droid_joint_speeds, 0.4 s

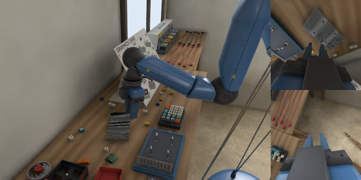R joints 29 -8 138 0 -95 0, 411 -398 191, 50 -27 -82, -48 -88 0, 28. L joints 42 0 114 1 -112 39, 344 446 76, 4 2 -100, 98 -18 4, 28. Torso joints 702. Base. Camera -238 895 564, 69 -56 -47, -63 -78 0

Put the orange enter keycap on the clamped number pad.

[0.00, 0.00, 0.00, 0.00, 0.00, 0.00, 0.71, 0.57, 0.47, -0.59, 0.01, 0.03, -0.94, 0.70, 0.000, 0.000, 0.000, 0.000]
